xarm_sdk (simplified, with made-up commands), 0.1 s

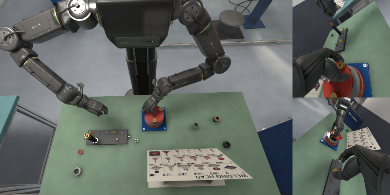R 343 -221 204, 0 0 -100, 26 97 0, 37, tips 12 15 105, 20 64 105, 5 64 106, -9 34 55, -18 33 50. L 297 41 115, 1 0 -100, -60 80 -1, 37, tips 12 -17 105, 21 -64 105, 5 -69 106, -8 -34 55, -17 -33 50. Base. Camera 651 36 936, -46 -1 -89, 2 100 -2
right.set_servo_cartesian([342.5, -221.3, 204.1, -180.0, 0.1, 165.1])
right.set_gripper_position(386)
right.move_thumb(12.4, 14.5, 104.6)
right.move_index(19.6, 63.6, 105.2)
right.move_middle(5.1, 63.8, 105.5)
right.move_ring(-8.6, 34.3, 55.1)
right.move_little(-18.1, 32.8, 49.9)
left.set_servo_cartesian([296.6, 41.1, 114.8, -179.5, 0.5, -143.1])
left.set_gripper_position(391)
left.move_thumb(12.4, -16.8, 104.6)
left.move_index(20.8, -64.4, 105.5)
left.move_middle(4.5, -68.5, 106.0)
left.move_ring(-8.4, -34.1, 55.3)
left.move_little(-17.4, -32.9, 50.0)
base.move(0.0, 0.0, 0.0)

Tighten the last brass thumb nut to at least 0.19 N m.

right.set_servo_cartesian([342.0, -221.2, 204.5, -180.0, 0.1, 165.1])
right.set_gripper_position(387)
right.move_thumb(12.5, 14.4, 104.6)
right.move_middle(5.2, 63.2, 105.3)
right.move_ring(-8.6, 34.3, 54.5)
right.move_little(-17.8, 32.8, 49.8)
left.set_servo_cartesian([299.2, 48.0, 114.3, -179.8, -0.2, -165.6])
left.set_gripper_position(224)
left.move_thumb(12.4, -16.9, 104.6)
left.move_index(19.6, -57.8, 104.5)
left.move_middle(5.5, -54.5, 103.0)
left.move_ring(-8.5, -34.3, 55.2)
left.move_little(-18.0, -32.9, 49.8)
base.move(0.1, 0.0, 0.0)
